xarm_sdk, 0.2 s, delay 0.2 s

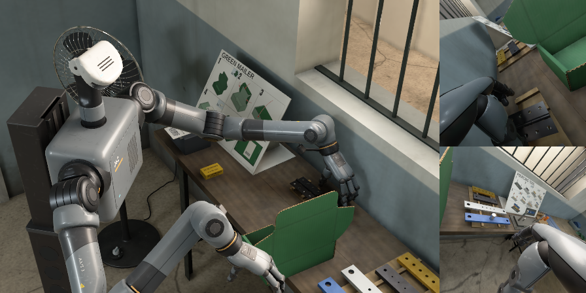R 541 -264 229, 0 0 -100, 100 0 0, 96, tips 17 -13 122, 29 106 123, 6 107 125, -18 107 121. L 707 286 70, -2 -1 -100, -78 62 1, 91, tips 17 13 122, 29 -102 125, 6 -87 123, -17 -95 122. Base. Camera 692 -1267 1414, -18 77 -61, 98 22 -1
right.set_servo_cartesian([541.4, -264.0, 228.8, -179.9, 0.0, 90.0])
right.set_gripper_position(850)
right.move_thumb(16.8, -12.7, 121.9)
right.move_index(29.1, 106.0, 123.5)
right.move_middle(5.6, 107.0, 124.6)
right.move_ring(-18.0, 106.8, 121.1)
left.set_servo_cartesian([706.8, 285.7, 70.3, 179.5, -0.8, -128.3])
left.set_gripper_position(807)
left.move_thumb(16.6, 13.2, 121.8)
left.move_index(28.7, -102.2, 124.7)
left.move_middle(5.6, -86.8, 122.8)
left.move_ring(-16.9, -95.4, 122.2)
base.move(0.0, 0.0, 0.0)

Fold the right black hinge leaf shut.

right.set_servo_cartesian([541.0, -264.1, 229.0, -179.9, 0.0, 90.0])
left.set_servo_cartesian([706.5, 285.7, 70.5, 179.5, -0.8, -128.3])
left.set_gripper_position(625)
left.move_thumb(16.7, 13.1, 121.6)
left.move_index(28.7, -105.2, 123.7)
left.move_middle(5.6, -44.0, 78.7)
left.move_ring(-12.8, -40.2, 68.9)
